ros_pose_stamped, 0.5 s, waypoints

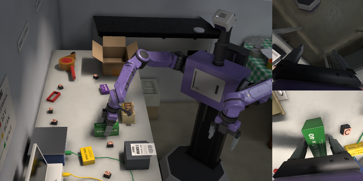R 686 -257 887, 18 -15 -97, 64 77 0, 72. L 532 288 1056, 0 0 -100, 0 100 0, 94. Base. Camera 1563 587 1971, -66 -50 -57, -64 76 7
right_pose: {position: {x: 0.6862, y: -0.2570, z: 0.8866}, orientation: {x: 0.338, y: 0.933, z: -0.041, w: 0.114}}
right_gripper: {position: 0.0721}
left_pose: {position: {x: 0.5317, y: 0.2885, z: 1.0564}, orientation: {x: 0.000, y: 1.000, z: 0.000, w: 0.000}}
left_gripper: {position: 0.0940}
base: {forward: 0.0000, left: 0.0000, turn_left: 0.000}

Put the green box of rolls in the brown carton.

right_pose: {position: {x: 0.6866, y: -0.2570, z: 0.9081}, orientation: {x: 0.338, y: 0.933, z: -0.040, w: 0.114}}
right_gripper: {position: 0.0321}
left_pose: {position: {x: 0.5315, y: 0.2884, z: 1.0566}, orientation: {x: 0.000, y: 1.000, z: 0.000, w: 0.000}}
